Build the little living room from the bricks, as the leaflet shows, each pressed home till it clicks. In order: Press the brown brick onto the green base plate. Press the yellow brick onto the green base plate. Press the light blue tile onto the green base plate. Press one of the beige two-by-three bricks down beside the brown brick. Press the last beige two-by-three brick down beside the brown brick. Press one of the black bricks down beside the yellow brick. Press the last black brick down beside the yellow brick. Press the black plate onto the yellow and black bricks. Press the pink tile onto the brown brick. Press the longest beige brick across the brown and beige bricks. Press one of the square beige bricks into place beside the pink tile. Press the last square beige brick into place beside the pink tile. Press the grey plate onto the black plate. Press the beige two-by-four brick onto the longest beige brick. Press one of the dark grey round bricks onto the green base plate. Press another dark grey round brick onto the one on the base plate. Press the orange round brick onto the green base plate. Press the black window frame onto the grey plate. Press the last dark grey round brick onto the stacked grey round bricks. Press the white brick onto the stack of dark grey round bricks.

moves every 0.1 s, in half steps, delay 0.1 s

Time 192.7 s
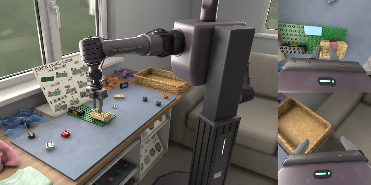C524 R605633648488574566598499519110e644625533 L448656537500600500587500450030e458555471

hold
hold
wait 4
L498502496
L497508492498498500500
L501510492
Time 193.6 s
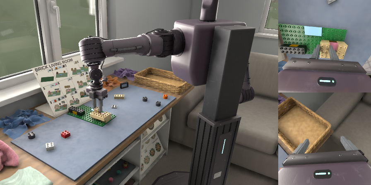C524 R605633648488574566598499519110e644625533 L447657537500600500587500451030e458555471

L505506494
L505502494
L505500494
L504502496
L502506498
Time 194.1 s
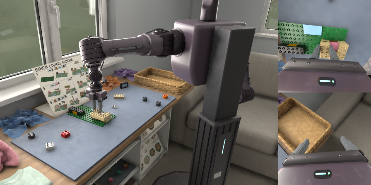C524 R605633648488574566598499519110e644625533 L448658536500600500587500451030e458555471

L502512498
L502518498
L502516498500500500500
hold
hold
